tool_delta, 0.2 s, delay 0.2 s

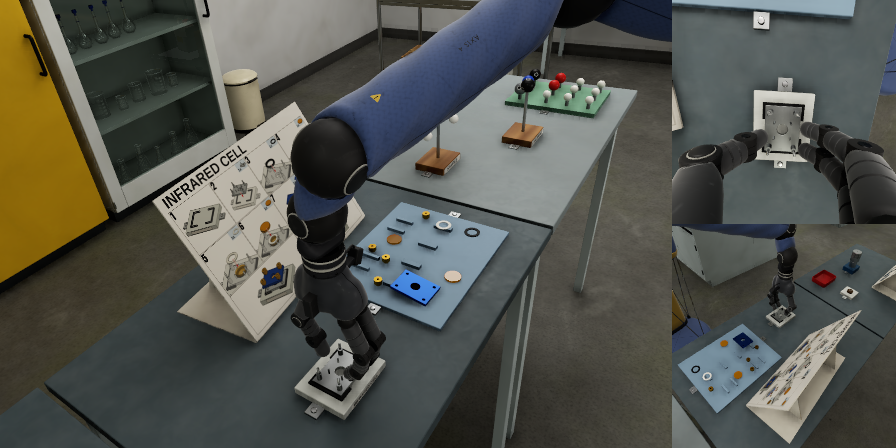R -58 630 560, 1 100 0, 81 0 -58, 40, tips 0 -32 177, 15 30 178, -15 30 178. Camera 684, -6 57 82, 100 10 0

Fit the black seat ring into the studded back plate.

R500500493500500500501t500500500i500500500m500500500
